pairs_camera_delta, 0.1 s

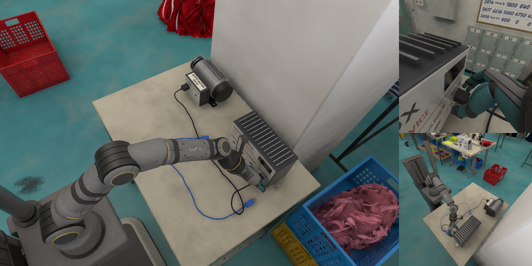R 204 155 942, 43 21 88, 54 72 -44, 44, tips 13 10 104, 18 67 105, 3 68 105. Base. Camera 925, 3 -54 -84

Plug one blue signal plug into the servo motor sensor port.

position x=-1 y=-1 z=-3 grip=-1 thumb thumb_x=+0 thumb_y=+1 thumb_z=+0 index index_x=+0 index_y=+0 index_z=+0 middle middle_x=+0 middle_y=+0 middle_z=+0 | base forward=+0 left=+0 turn_left=+0.0
